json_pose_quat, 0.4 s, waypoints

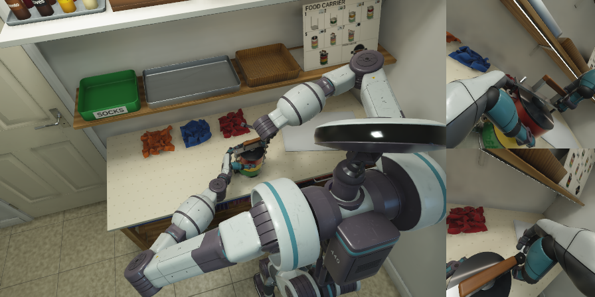R 535 -5 1019, 0 -1 -100, 70 -72 0, 43, tips 21 27 153, 34 90 155, 9 90 154. L 517 107 937, 20 -94 -26, -98 -21 0, 112, tips 22 5 154, 29 -128 154, 6 -126 155. Base. Camera -160 389 2036, 56 -14 -81, -27 -96 -2
{"right": {"position": [0.535, -0.005, 1.019], "rotation": [0.003, 0.927, 0.375, -0.002], "gripper": 0.043, "thumb": [0.021, 0.027, 0.153], "index": [0.034, 0.090, 0.155], "middle": [0.009, 0.090, 0.154]}, "left": {"position": [0.517, 0.107, 0.937], "rotation": [0.382, 0.616, -0.500, 0.474], "gripper": 0.112, "thumb": [0.022, 0.005, 0.154], "index": [0.029, -0.128, 0.154], "middle": [0.006, -0.126, 0.155]}, "base": [0.000, 0.000, 0.000]}

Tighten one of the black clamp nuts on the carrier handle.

{"right": {"position": [0.535, -0.007, 1.020], "rotation": [0.002, 0.857, 0.516, -0.004], "thumb": [0.021, 0.026, 0.153], "middle": [0.009, 0.089, 0.155]}, "left": {"position": [0.516, 0.106, 0.937], "rotation": [0.386, 0.615, -0.500, 0.471], "gripper": 0.098, "thumb": [0.021, -0.008, 0.156], "index": [0.030, -0.118, 0.157], "middle": [0.007, -0.121, 0.156]}}
